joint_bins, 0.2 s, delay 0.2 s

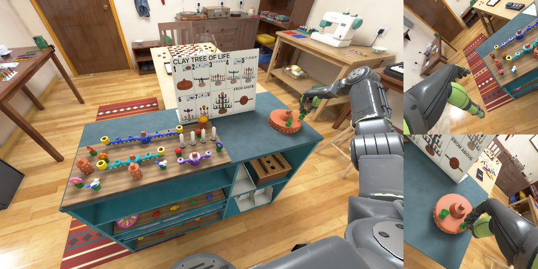R joints 56 57 -9 39 65 -77 -47, 515 -644 97, 0 0 -100, 99 14 0, 2, tips 15 38 124, 24 52 126, 7 56 125, -10 43 56, -22 42 51. L joints 114 93 -83 122 87 -84 29, 376 397 266, 1 0 -100, -100 0 -1, 96, tips 15 12 123, 21 -106 124, 4 -106 125, -13 -107 122, -28 -104 102. Torso joints 344. Base. Camera 98 -25 535, 67 -21 -71, -30 -95 0

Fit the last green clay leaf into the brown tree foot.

122 129 131 134 128 131 140 0 128 128 128 128 128 128 128 128 128 128 128 128 128 128 128 128 128 128 128 128 128 128 255 128 128 128 128 128 128 128 128 128 128 128 128 128 128 128 128 128 128 128
